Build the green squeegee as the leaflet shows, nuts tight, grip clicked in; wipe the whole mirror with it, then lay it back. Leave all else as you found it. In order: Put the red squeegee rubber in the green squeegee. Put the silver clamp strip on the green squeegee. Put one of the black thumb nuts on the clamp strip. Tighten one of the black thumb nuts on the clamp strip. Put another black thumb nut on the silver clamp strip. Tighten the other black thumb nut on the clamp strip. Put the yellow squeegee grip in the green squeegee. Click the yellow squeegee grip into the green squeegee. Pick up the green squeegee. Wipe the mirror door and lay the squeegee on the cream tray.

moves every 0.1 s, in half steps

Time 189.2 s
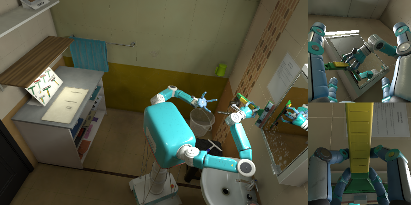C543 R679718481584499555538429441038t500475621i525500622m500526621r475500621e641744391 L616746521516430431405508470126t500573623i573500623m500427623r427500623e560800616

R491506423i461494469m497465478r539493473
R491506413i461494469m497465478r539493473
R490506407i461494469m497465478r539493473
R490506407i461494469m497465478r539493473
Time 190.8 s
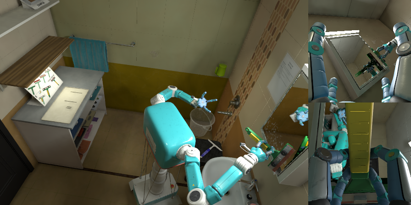C543 R671723407583498556538429441038t500475621i525500622m500526621r475500621e568750348 L616746520516430431405508470126t500573623i573500623m500427623r427500623e560800616

R500500500i461493469m498465479r538493474
Ri461493469m498465479r538493474
Ri461493469m498465479r538493474
Ri461493469m498465479r538493474
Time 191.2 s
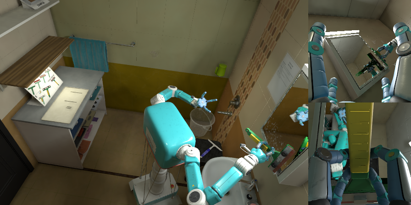C543 R671723406583499556538429441038t500475621i525500622m500526621r475500621e568752348 L616746520516430431405508470126t500573623i573500623m500427623r427500623e560800616

R500498510i461493469m498465479r538493474
R497498510i461493469m498465479r538493474
R500498510500502497500i461493469m498465479r538493474
R516500509i460493469m498465479r538493474
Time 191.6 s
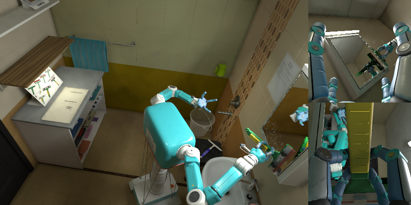C543 R671723406583497555537428441038t500475621i525500622m500526621r475500621e567752348 L616746520516430431405508470126t500573623i573500623m500427623r427500623e560800616

R530500506i460493469m498465479r538493474
R534500507i460493469m498465480r538493474
R527500510i460493468m498465479r538493473
R520498514i460493468m498465479r538493473
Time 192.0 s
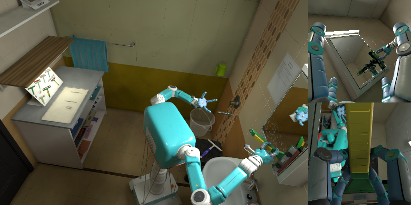C543 R677723406583498555537429441038t500475621i525500622m500526621r475500621e572751348 L616746520516430431405508470126t500573623i573500623m500427623r427500623e560800616

R513496519i460493469m498465479r538493474
R510498524i460493468m498465479r538493473
R508500527t500528482i460493468m498465479r539493473
R506500526i460493468m498465479r539493472
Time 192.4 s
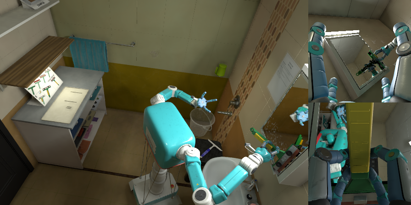C543 R678723408584498555537429441037t500475621i525500622m500526621r475500621e574748348 L616746520516430431405508470126t500573623i573500623m500427623r427500623e560800616

Ri460493469m498465480r539493473
R501498516498498499500i460493468m498465479r538493474
R502500514t500528483i460493468m498465479r538493474
Ri460493468m498465479r538493474
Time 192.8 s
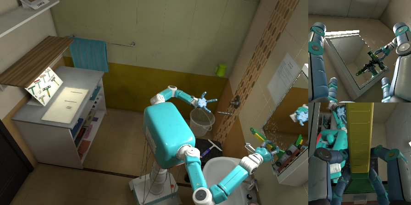C543 R678723408583498555537428441037t500475621i525500622m500526621r475500621e574748348 L616746520516430431405508470126t500573623i573500623m500427623r427500623e560800616

Ri460493468m498465479r538493474
R504498518i460493468m498465479r538493474
R505498531i460493468m498465479r538493474
R506500546i460493468m498465480r538493474
